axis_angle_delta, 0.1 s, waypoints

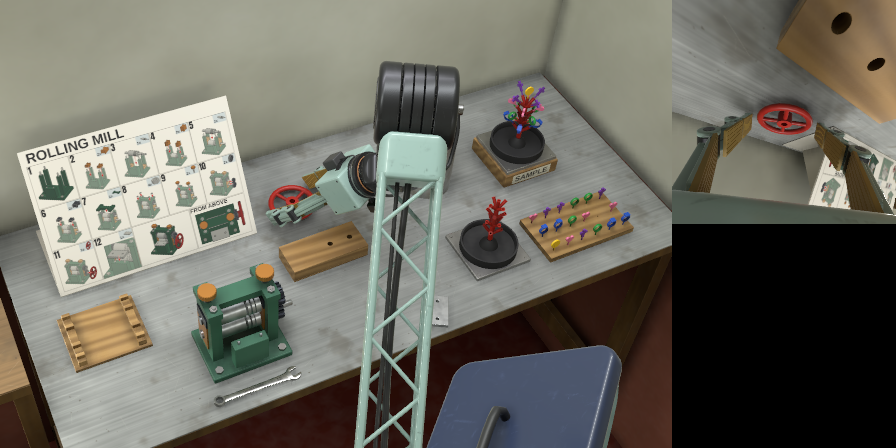R -272 -862 33, 33 -62 -71, 88 47 0, 122. Base. Camera 411 469 1611, -34 -58 -74, -88 47 4

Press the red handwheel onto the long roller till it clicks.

position: 0.0 0.0 -0.4; rotation: 0.57 0.26 -0.78 0.3
base: 0.0 0.0 0.1
